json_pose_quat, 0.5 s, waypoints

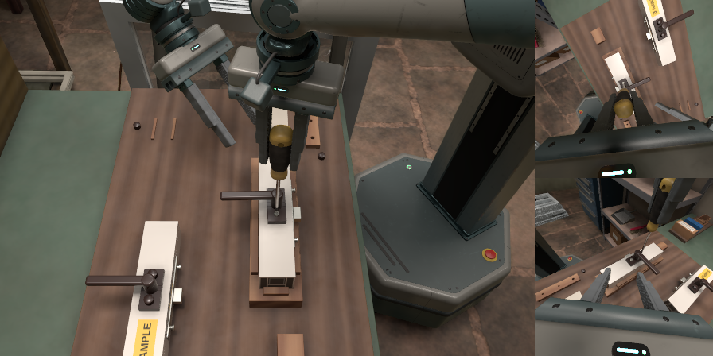R 662 -47 182, -26 70 -67, 94 34 0, 60. L 670 94 263, 0 -1 -100, 72 -70 0, 33. Base. Camera 905 453 790, -30 -51 -80, -87 49 2
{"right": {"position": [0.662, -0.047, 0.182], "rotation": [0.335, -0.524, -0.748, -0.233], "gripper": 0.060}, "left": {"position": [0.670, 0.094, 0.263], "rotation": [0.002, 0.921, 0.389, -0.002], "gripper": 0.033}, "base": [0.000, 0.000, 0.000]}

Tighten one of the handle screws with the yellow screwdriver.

{"right": {"position": [0.661, -0.047, 0.182], "rotation": [0.334, -0.523, -0.748, -0.233]}, "left": {"position": [0.671, 0.095, 0.255], "rotation": [0.000, 0.744, 0.668, -0.002], "gripper": 0.023}}
